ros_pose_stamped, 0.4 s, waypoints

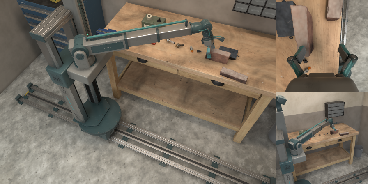R 848 434 114, 35 0 -94, 1 -100 0, 96. Base. Camera 953 -863 1291, -30 52 -80, 90 44 -5
pose: {position: {x: 0.8482, y: 0.4341, z: 0.1137}, orientation: {x: 0.984, y: 0.007, z: 0.179, w: 0.000}}
gripper: {position: 0.0960}
base: {forward: 0.0000, left: 0.0000, turn_left: 0.000}

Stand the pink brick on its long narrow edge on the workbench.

pose: {position: {x: 0.8904, y: 0.4924, z: 0.1038}, orientation: {x: 0.984, y: -0.004, z: 0.179, w: 0.003}}
base: {forward: -0.0002, left: 0.0000, turn_left: 0.000}
